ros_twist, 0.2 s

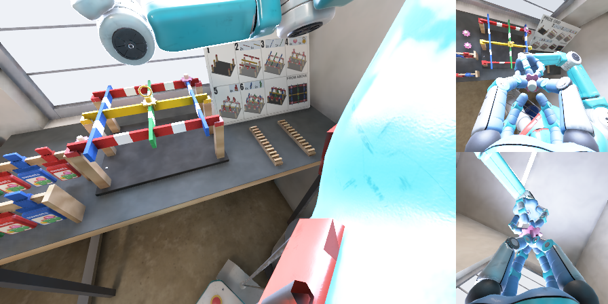R 396 -102 1273, -11 44 89, -15 -89 43, 2, tips 0 -7 125, 0 0 121, 0 8 123, -7 0 123. L 392 -72 1318, 11 -59 -80, 24 -77 60, 25, tips 0 19 122, 19 0 122, 0 -19 122, -19 0 122. Base. Head -52 46. Camera 126 -63 1130, 43 -54 -72, -78 -62 0

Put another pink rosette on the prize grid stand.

right_twist: {linear: {x: 0.000, y: 0.000, z: 0.000}, angular: {x: 0.00, y: 0.00, z: 0.00}}
right_gripper: {position: 0.000}
right_thumb: {thumb_x: 0.000, thumb_y: 0.000, thumb_z: 0.000}
right_index: {index_x: 0.000, index_y: 0.000, index_z: 0.000}
right_middle: {middle_x: 0.000, middle_y: 0.000, middle_z: 0.000}
right_ring: {ring_x: 0.000, ring_y: 0.000, ring_z: 0.000}
left_twist: {linear: {x: 0.003, y: -0.024, z: -0.040}, angular: {x: 0.00, y: 0.00, z: 0.00}}
left_gripper: {position: 0.008}
left_thumb: {thumb_x: 0.000, thumb_y: -0.017, thumb_z: -0.006}
left_index: {index_x: -0.021, index_y: 0.000, index_z: -0.011}
left_middle: {middle_x: 0.000, middle_y: 0.019, middle_z: -0.011}
left_ring: {ring_x: 0.018, ring_y: 0.000, ring_z: -0.011}
cmd_vel: {linear: {x: 0.000, y: 0.000}, angular: {z: 0.00}}
head: {pan: 0.00, tilt: 0.00}
